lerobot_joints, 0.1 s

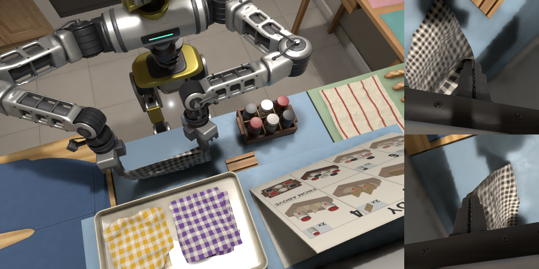R joints 123 58 -120 123 -95 71 -25, 433 -229 1081, 34 -1 -94, -94 0 -34, 2. L joints 98 23 -91 110 77 -88 -157, 434 33 1077, 34 0 -94, 85 42 31, 2. Torso joints 484. Base. Camera 713 -22 1849, -38 7 -92, 28 96 -4
{"right_j1.pos": 122.5, "right_j2.pos": 57.5, "right_j3.pos": -119.6, "right_j4.pos": 122.9, "right_j5.pos": -94.8, "right_j6.pos": 70.8, "right_j7.pos": -25.4, "right_grip.pos": 2, "left_j1.pos": 97.8, "left_j2.pos": 22.8, "left_j3.pos": -91.5, "left_j4.pos": 110.4, "left_j5.pos": 77.2, "left_j6.pos": -88.4, "left_j7.pos": -157.0, "left_grip.pos": 2, "t1.pos": 483.9, "forward.pos": 0.0, "left.pos": 0.0, "turn_left.pos": 0.0}

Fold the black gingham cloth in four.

{"right_j1.pos": 123.2, "right_j2.pos": 58.1, "right_j3.pos": -119.0, "right_j4.pos": 123.4, "right_j5.pos": -93.9, "right_j6.pos": 71.4, "right_j7.pos": -26.0, "right_grip.pos": 0, "left_j1.pos": 98.1, "left_j2.pos": 22.8, "left_j3.pos": -91.2, "left_j4.pos": 110.8, "left_j5.pos": 77.4, "left_j6.pos": -88.7, "left_j7.pos": -156.7, "left_grip.pos": 2, "t1.pos": 483.9, "forward.pos": 0.0, "left.pos": 0.0, "turn_left.pos": 0.0}
